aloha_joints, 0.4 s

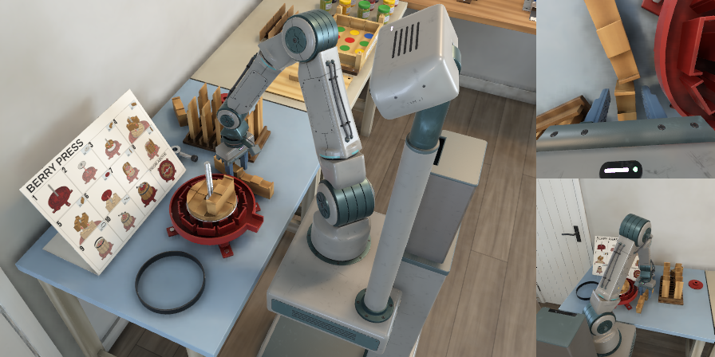R joints 44 27 28 128 -25 30 -159, 422 -136 40, 0 0 -100, 32 95 0, 47. Torso joints 456. Base. Camera -96 795 1146, 28 -62 -73, -91 -40 0
[0.775, 0.474, 0.482, 2.235, -0.439, 0.525, -2.769, 0.43, 0.456, 0.000, 0.000, 0.000]

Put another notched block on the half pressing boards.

[0.776, 0.477, 0.481, 2.236, -0.441, 0.518, -2.768, 0.00, 0.456, 0.000, 0.000, 0.000]
